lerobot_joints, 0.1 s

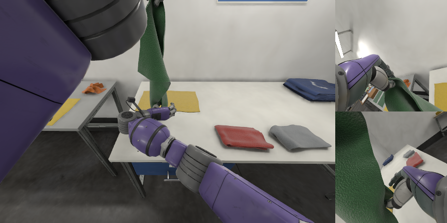R joints 80 -16 -62 52 -41 -108 172, 644 8 944, 94 -22 -26, -23 -97 0, 42, tips 15 18 124, 21 75 126, 4 75 125, -12 76 122. L joints 150 -17 -83 22 36 -99 55, 660 36 1328, 29 44 -85, -72 -49 -49, 1, tips 13 -39 124, 21 -54 126, 4 -56 125, -12 -48 120. Torso joints 398. Base. Head 0 40. Camera 182 0 1287, 76 0 -65, 0 -100 0
{"right_j1.pos": 80.5, "right_j2.pos": -16.4, "right_j3.pos": -61.8, "right_j4.pos": 51.8, "right_j5.pos": -40.7, "right_j6.pos": -108.4, "right_j7.pos": 171.8, "right_grip.pos": 44, "right_thumb_x.pos": 15.0, "right_thumb_y.pos": 18.1, "right_thumb_z.pos": 124.5, "right_index_x.pos": 21.0, "right_index_y.pos": 75.3, "right_index_z.pos": 125.5, "right_middle_x.pos": 3.8, "right_middle_y.pos": 75.2, "right_middle_z.pos": 125.3, "right_ring_x.pos": -12.5, "right_ring_y.pos": 76.1, "right_ring_z.pos": 121.9, "left_j1.pos": 149.8, "left_j2.pos": -17.3, "left_j3.pos": -82.8, "left_j4.pos": 22.4, "left_j5.pos": 35.6, "left_j6.pos": -98.7, "left_j7.pos": 54.7, "left_grip.pos": 1, "left_thumb_x.pos": 13.2, "left_thumb_y.pos": -38.9, "left_thumb_z.pos": 123.8, "left_index_x.pos": 21.5, "left_index_y.pos": -53.9, "left_index_z.pos": 125.5, "left_middle_x.pos": 4.4, "left_middle_y.pos": -55.6, "left_middle_z.pos": 125.4, "left_ring_x.pos": -12.4, "left_ring_y.pos": -47.7, "left_ring_z.pos": 120.0, "t1.pos": 398.4, "forward.pos": 0.0, "left.pos": 0.0, "turn_left.pos": 0.0, "pan.pos": 0.1, "tilt.pos": 40.2}

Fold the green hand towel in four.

{"right_j1.pos": 81.6, "right_j2.pos": -15.9, "right_j3.pos": -63.1, "right_j4.pos": 52.1, "right_j5.pos": -38.7, "right_j6.pos": -108.9, "right_j7.pos": 172.1, "right_grip.pos": 44, "right_thumb_x.pos": 14.8, "right_thumb_y.pos": 17.5, "right_thumb_z.pos": 124.5, "right_index_x.pos": 21.0, "right_index_y.pos": 75.6, "right_index_z.pos": 125.5, "right_middle_x.pos": 3.8, "right_middle_y.pos": 75.1, "right_middle_z.pos": 125.3, "right_ring_x.pos": -12.5, "right_ring_y.pos": 76.8, "right_ring_z.pos": 121.8, "left_j1.pos": 149.8, "left_j2.pos": -17.2, "left_j3.pos": -82.8, "left_j4.pos": 22.6, "left_j5.pos": 35.6, "left_j6.pos": -98.8, "left_j7.pos": 54.7, "left_grip.pos": 0, "left_thumb_x.pos": 16.9, "left_thumb_y.pos": -58.5, "left_thumb_z.pos": 116.0, "left_index_x.pos": 20.3, "left_index_y.pos": -42.8, "left_index_z.pos": 121.1, "left_middle_x.pos": 4.6, "left_middle_y.pos": -49.3, "left_middle_z.pos": 122.4, "left_ring_x.pos": -12.4, "left_ring_y.pos": -47.6, "left_ring_z.pos": 120.0, "t1.pos": 398.5, "forward.pos": 0.0, "left.pos": -0.1, "turn_left.pos": 0.0, "pan.pos": 0.1, "tilt.pos": 40.2}
